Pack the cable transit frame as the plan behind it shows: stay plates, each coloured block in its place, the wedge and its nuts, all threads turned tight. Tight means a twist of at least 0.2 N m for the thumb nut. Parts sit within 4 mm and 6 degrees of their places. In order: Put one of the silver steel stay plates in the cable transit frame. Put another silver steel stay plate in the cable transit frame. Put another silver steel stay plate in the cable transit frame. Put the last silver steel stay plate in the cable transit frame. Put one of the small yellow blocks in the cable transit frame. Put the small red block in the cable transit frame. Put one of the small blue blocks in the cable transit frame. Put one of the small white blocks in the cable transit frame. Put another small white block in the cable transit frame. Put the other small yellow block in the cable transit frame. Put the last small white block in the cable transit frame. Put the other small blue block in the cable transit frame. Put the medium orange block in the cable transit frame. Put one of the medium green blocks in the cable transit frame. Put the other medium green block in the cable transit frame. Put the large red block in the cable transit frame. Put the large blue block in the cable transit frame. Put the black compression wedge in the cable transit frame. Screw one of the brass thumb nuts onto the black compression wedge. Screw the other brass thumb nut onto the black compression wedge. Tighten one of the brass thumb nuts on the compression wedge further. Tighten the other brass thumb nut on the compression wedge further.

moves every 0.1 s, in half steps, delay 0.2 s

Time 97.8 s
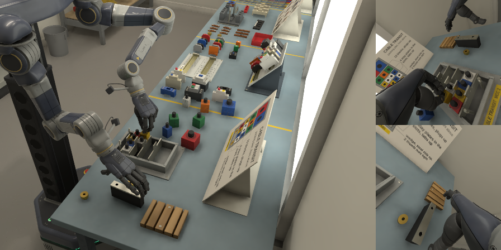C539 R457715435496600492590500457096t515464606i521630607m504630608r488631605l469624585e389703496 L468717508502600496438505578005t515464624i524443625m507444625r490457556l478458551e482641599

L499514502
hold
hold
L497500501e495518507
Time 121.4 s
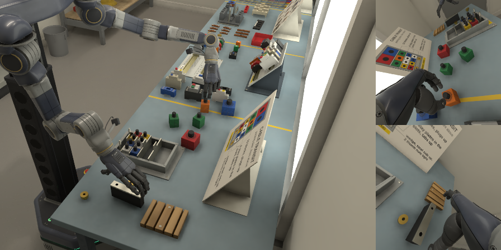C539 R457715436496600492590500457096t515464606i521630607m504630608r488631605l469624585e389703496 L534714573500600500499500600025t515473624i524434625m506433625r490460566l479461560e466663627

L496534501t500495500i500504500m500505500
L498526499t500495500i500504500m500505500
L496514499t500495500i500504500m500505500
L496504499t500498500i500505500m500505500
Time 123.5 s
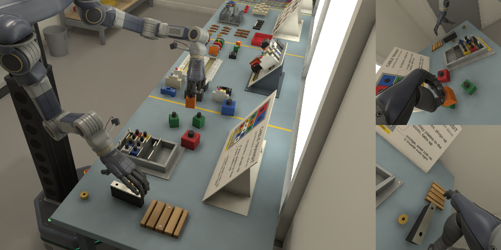C539 R457715436496600492590500457096t515464606i521630607m504630608r488631605l469624585e389703496 L512697543500600500508500600011t515466624i524440625m506441625r490459557l478459552e468662625

L438498420500508500500e516504461
L437500422500506500500t500491497r500498499e516502457
L438498420498506499500e516500455
L438498420498506499500e517498449
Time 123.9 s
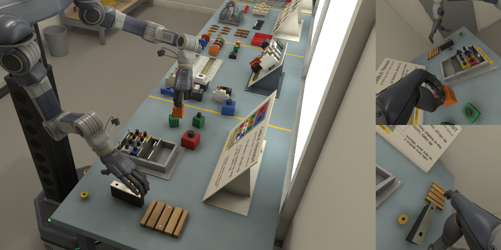C539 R457715435496600492590500457096t515464606i521630607m504630608r488631605l469624585e389703496 L497697523500600501513499599011t515466624i524440625m506441625r490458556l478458551e471663616

L439498422500506500500e516496444
L437498422500508500500e516496440
L437498422498508499500e515494435
L442500426498506499500e510494438
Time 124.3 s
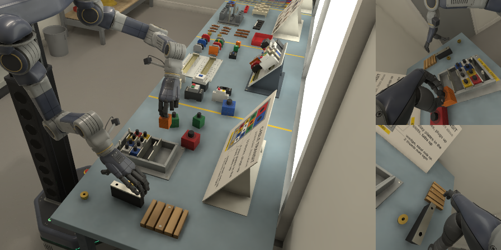C539 R457715435496600492590500457096t515464606i521630607m504630608r488631605l469624585e389703496 L485697508500600501518499598011t515466624i524440625m506441625r490457556l478458551e475662604

L458510446500504500500
L475522470
L487518489
hold
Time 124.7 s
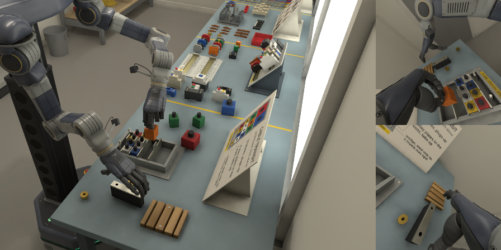C539 R457715435496600492590500457096t515464606i521630607m504630608r488631605l469624585e389703496 L474699494500600501522499598011t515466624i524440625m506441625r490457556l478458551e476662594

hold
L499496502498500499500
L499498502
L501502504495500502500
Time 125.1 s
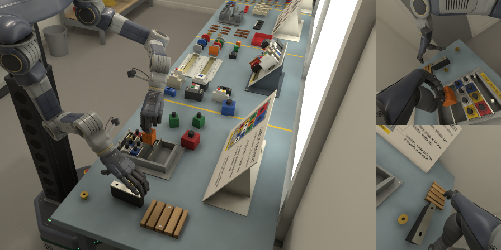C539 R457715435496600492590500457096t515464606i521630607m504630608r488631605l469624585e389703496 L473701493500600500522500598011t515466624i524440625m506441625r490457556l478458551e475663593

L502506507492498505500
L502514507494498504500
L499520504
L497514501
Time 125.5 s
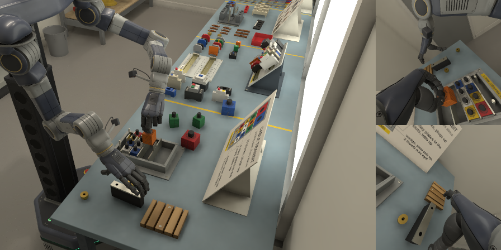C539 R457715435496600492590500457096t515464606i521630607m504630608r488631605l469624585e389703496 L474702493498600496521504598011t515466624i524440625m506441625r490457556l478458551e474666596

L497504501t500492498i499506498
hold
hold
hold
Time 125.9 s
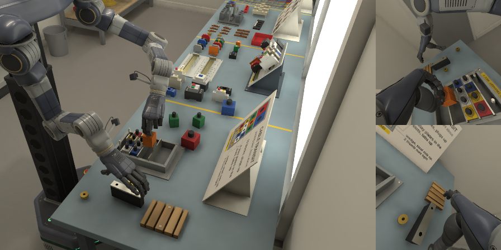C539 R457715435496600492590500457096t515464606i521630607m504630608r488631605l469624585e389703496 L474705493498600496521504598011t515466624i524440625m506441625r490457556l478458551e473667596

hold
L499498502
hold
L499498504
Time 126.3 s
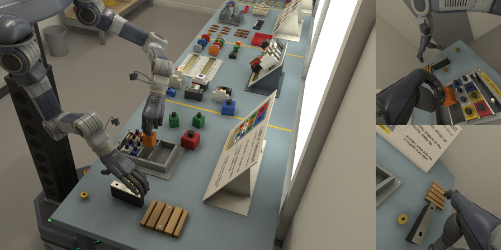C539 R457715435496600492590500457096t515464606i521630607m504630608r488631605l469624585e389703496 L474705493498600496521504598011t514466624i524441625m506441625r490457556l478458551e473667596

hold
hold
hold
L498518499
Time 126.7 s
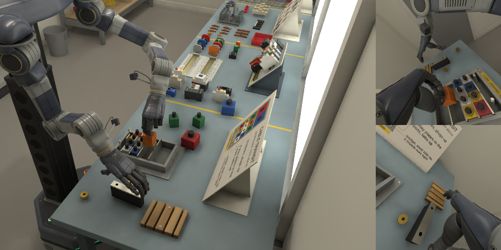C539 R457715435496600492590500457096t515464606i521630607m504630608r488631605l469624585e389703496 L474705494498600496521504598011t514466624i524441625m506441625r490457556l478458551e473667596

L498540499
L497556501e487520502
L497558501e487520502
L499548502e487520500
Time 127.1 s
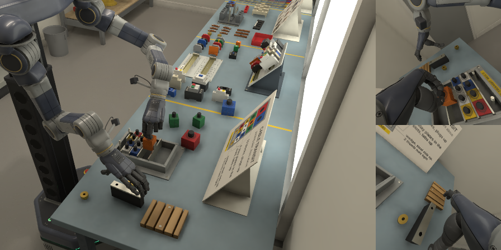C539 R457715435496600492590500457096t515464606i521630607m504630608r488631605l469624585e389703496 L474713494497600496521504598011t514466624i524441625m506441625r490457556l478458551e471670596

L497532501e492514499
L497514501
hold
hold
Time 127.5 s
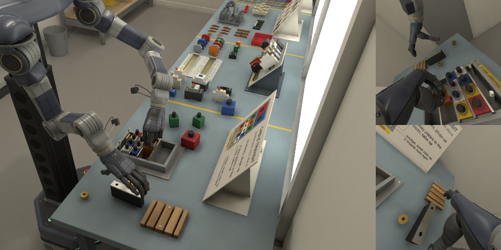C539 R457715435496600492590500457096t515464606i521630607m504630608r488631605l469624585e389703496 L474720494497600496521504598011t514466624i524441625m506441625r490457556l478458551e469673596

Lt501495499i499503499m500502500
L499498502t501500500i500500501m500501500
L499496502t500502500i500498500m500499500
L499494502t500503500i500497500m500497500
L499480502t500504499i500496499m500496499
L500466506t500504500i500495500m500494500r500501502l500501501
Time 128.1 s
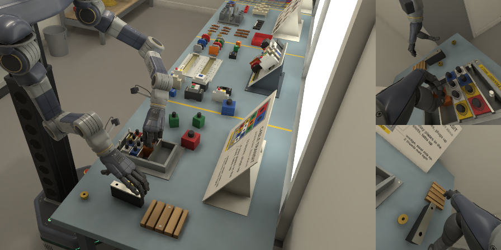C539 R457715435496600492590500457096t515464606i521630607m504630608r488631605l469624585e389703496 L474720494498600496521504598014t515468624i524439626m506440625r490457556l478458551e469673597

L508462524r500503503l500501504
L521466548500498500500r500501505l500501503
L531478571502496501500r500501503l501502504e495494556
L537492586503496499500r500500502l501501504e489496564
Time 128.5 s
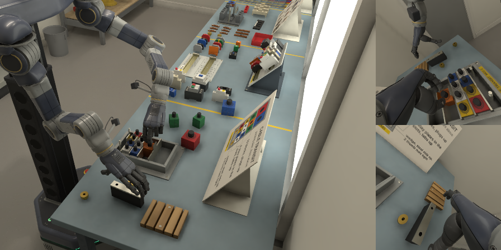C539 R457715435496600492590500457096t515464606i521630607m504630608r488631605l469624585e389703496 L476713497498600496521504598023t514472624i524434625m506434625r490459558l478460554e470671601

L539498591503498499500r499500504l501501504
L539500591503498499500l500500503
L541500592503496499500m501499500
L541500592503496499500r500500502e476496555
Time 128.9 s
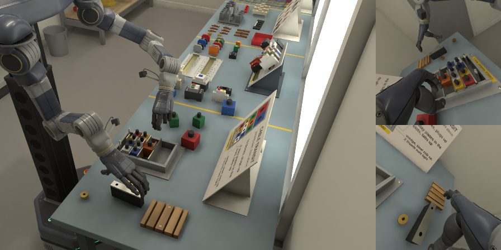C539 R457715436496600492590500457096t515464606i521630607m504630608r488631605l469624585e389703496 L484712516499600497518503598024t514473624i524434625m506434625r490459563l479461558e466672616

L542498590503496499500e479490552
L539500587504496499500
L527508565r500501501
L517516540503498499500
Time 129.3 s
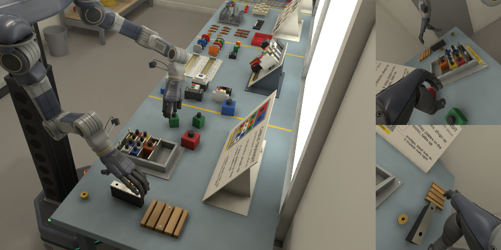C539 R457715435496600492590500457096t515464606i521630607m504630608r488631605l469624585e389703496 L494712536500600498515502599025t514473624i524434625m507433625r490459565l478461559e460671628

L508512518
L501504504
hold
hold
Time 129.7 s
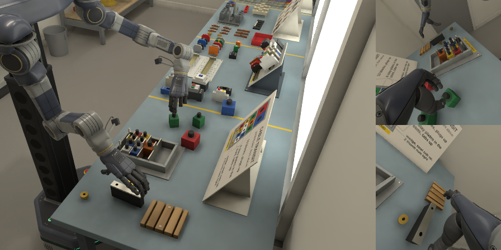C539 R457715436496600492590500457096t515464606i521630607m504630608r488631605l469624585e389703496 L498714544500600500514500599025t514473624i524434625m507433625r490460566l478461559e458672630

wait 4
L498498499
hold
hold
L498516499t501495500i500505500m500505500
L497532501
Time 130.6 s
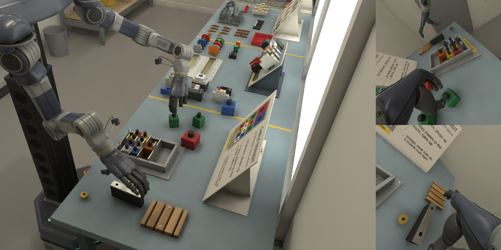C539 R457715436496600492590500457096t515464606i521630607m504630608r488631605l469624585e389703496 L497714543500600500514500599025t514473624i524434625m507433625r490460566l478461559e458672630

L496534501t500495500i500505500m500505500
L497528501t500496500i500505500m500505500
L498516499t500496500i500505500m500505500
Lt500501500i500501500m500505500
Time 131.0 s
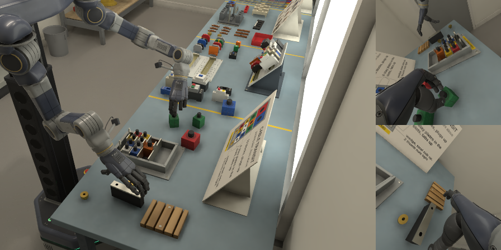C539 R457715436496600492590500457096t515464606i521630607m504630608r488631605l469624585e389703496 L497721543500600500514500599014t515468624i524439626m507439625r490460566l478461559e456675629

L497500501t500496499i499502499m499501499
Lt501491497i499504498m499502498r500500497l501500498
L497496501i499503499
L498474499t501492498i500504499m500503499r500500497l501499497e509486505
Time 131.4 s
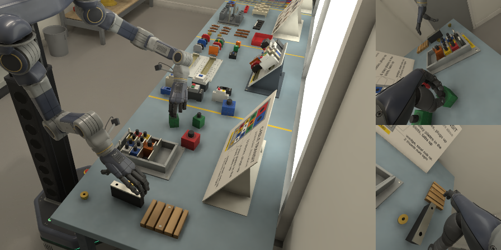C539 R457715435496600492590500457096t515464606i521630607m504630608r488631605l469624585e389703496 L497722543500600500514500599012t515467624i524441625m506440625r490460565l478461559e456675628

L498448499r500500497e516474508
L497420497498498499500l501500498e522466510
L495404492500494500500t500492498r500500497l500500498
L485412477500482500500t501491497i498505498m500504498l500500498
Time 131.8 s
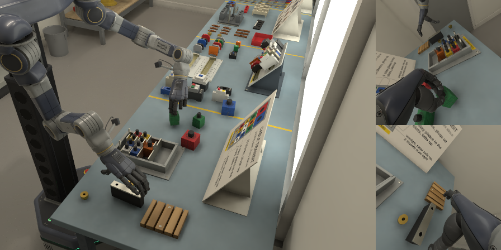C539 R457715436496600492590500457096t515464606i521630607m504630608r488631605l469624585e389703496 L497712543500600500513500599011t515466624i524441626m506440625r490460562l479460556e459671630

L478434460500472500500t501490497i498506498m500505498r500499497l500500498
L477464453500466500500r500499497l500499498
L475486451500464500500l500499498
L474498450499462502500r500499498e512502479
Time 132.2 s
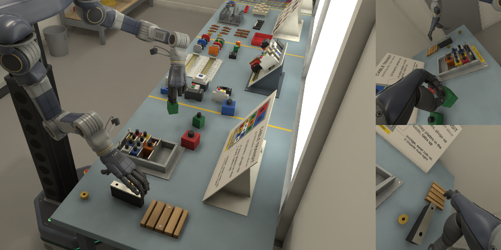C539 R457715436496600492590500457096t515464606i521630607m504630608r488631605l469624585e389703496 L494697536500600500495500600011t515466624i524441625m506440625r490459558l478460553e463666629

L474500450497462501500e514502473
L475498451498464499500r500499499l500499499
L474498450500464500500
L474498450500462500500
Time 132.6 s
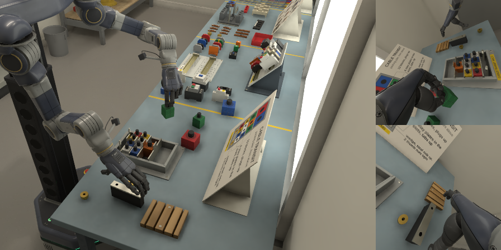C539 R457715435496600492590500457096t515464606i521630607m504630608r488631605l469624585e389703496 L489697526500600500470500595011t515466624i524441625m506440625r490459557l478459552e466667624

L475498451500462500500r500499499
L475498452500462500500
L475498452500462500500
L475498451500462500500
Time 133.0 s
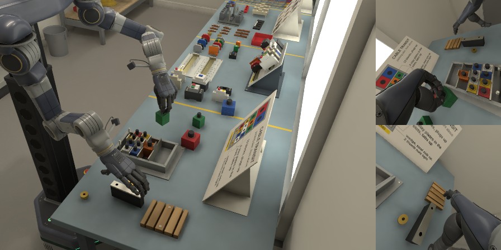C539 R457715435496600492590500457096t515464606i521630607m504630608r488631605l469624585e389703496 L484697515500600500445500584011t515466624i524441625m506440625r490458556l478458551e470668611

L477500453500464500500e513498428
L481512465498474499500e505500446
L487522478500484500500
L492518493500492500500
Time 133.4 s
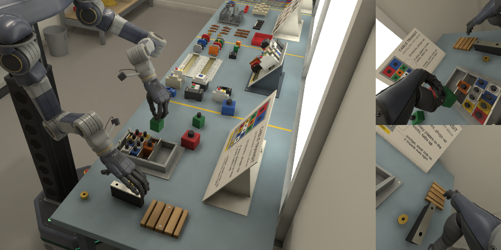C539 R457715435496600492590500457096t515464606i521630607m504630608r488631605l469624585e389703496 L479698504500600500424500564011t515466624i524441625m506440625r490457556l478458551e472669597

hold
L499498502
hold
L497500501
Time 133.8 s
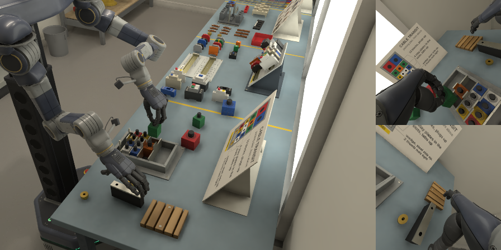C539 R457715435496600492590500457096t515464606i521630607m504630608r488631605l469624585e389703496 L478701503500600500421500562011t515466624i524441625m506440625r490457556l478458551e471670595

L494512504497498497500
L491526507494494493500
L491534507
L493534502
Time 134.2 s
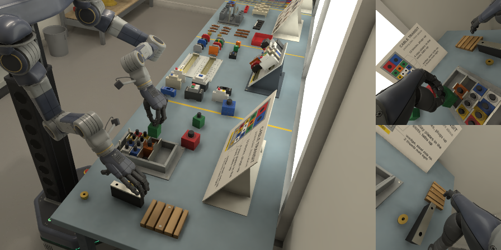C539 R457715435496600492590500457096t515464606i521630607m504630608r488631605l469624585e389703496 L478704503502600498420503560011t515466624i524441625m506440625r490457556l478458551e470673596

L497528497
L496520492
L496510494
hold
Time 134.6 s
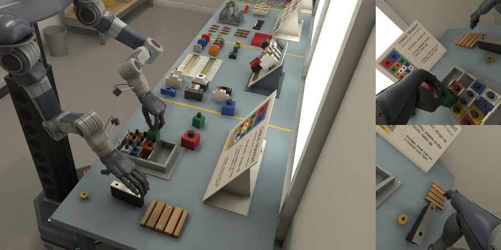C539 R457715435496600492590500457096t515464606i521630607m504630608r488631605l469624585e389703496 L477710503503600497420504560011t515466624i524441625m506440625r490457556l478458551e467676597

hold
hold
hold
L497508501e501496503
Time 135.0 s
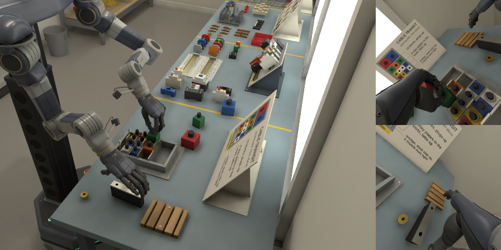C539 R457715435496600492590500457096t515464606i521630607m504630608r488631605l469624585e389703496 L477711502503600497420504560011t515466624i524441625m506440625r490457556l478458551e467676596

L499518502
L501528504
L500534506
L499530504
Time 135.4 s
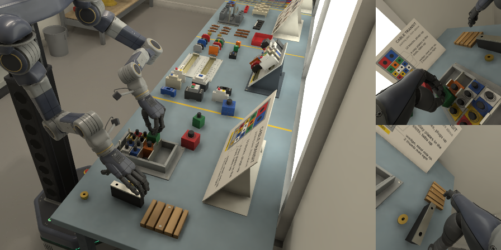C539 R457715435496600492590500457096t515464606i521630607m504630608r488631605l469624585e389703496 L477714502503600497420504560011t515466624i524441625m506440625r490457556l478458551e466677598

L497526501
hold
L497502501
hold
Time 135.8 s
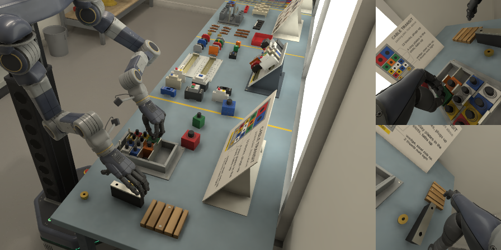C539 R457715435496600492590500457096t515464606i521630607m504630608r488631605l469624585e389703496 L477720503503600497420504560011t515466624i524441625m506440625r490457556l478458551e464679599

hold
hold
L499500502
hold
L499500504
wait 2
Lt500493498i499505498m500504498
Lt500498500i500502500m500501500
L499498502t500501500i500499500m500499500
L499494502t500502500i500498500m500498500
L499482502t500503500i500497500m500497500
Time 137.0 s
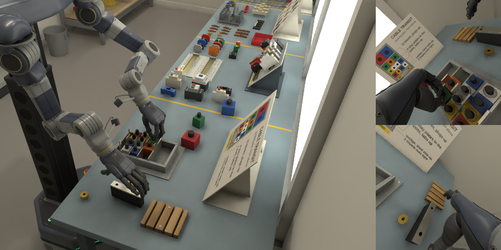C539 R457715435496600492590500457096t515464606i521630607m504630608r488631605l469624585e389703496 L477720503503600497420504560012t515467624i524440626m506440625r490457556l478458551e464679599

L501466504t500504500i500496500m500496500e513484498
L517460517500502500500t500504500i500495500m500495500r500500503l501502502e517480513
L537464533500504500500t500503500r500501503l500501503e514480533
L555480548502504501500r500502507l501502506e505482551
